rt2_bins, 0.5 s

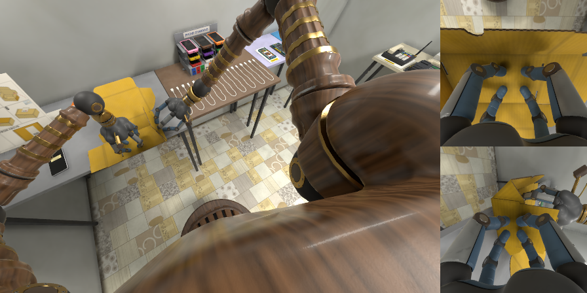R 642 34 890, 3 85 -52, 69 36 63, 29, tips 0 -25 179, 22 -1 178, -1 24 179, -25 0 179. L 636 208 841, 1 0 -100, -76 65 0, 50, tips 0 35 179, 34 0 179, 0 -35 179, -35 0 179. Base. Head -26 61. Camera 94 -30 1497, 43 -22 -87, -44 -90 0

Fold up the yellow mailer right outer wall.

0 128 136 129 122 128 136 216 128 128 128 130 129 129 128 128 128 128 128 128 128 128 128 128 128 128 184 128 128 128 128 128 128 127 128 128 129 128 128 128 128 128 128 128
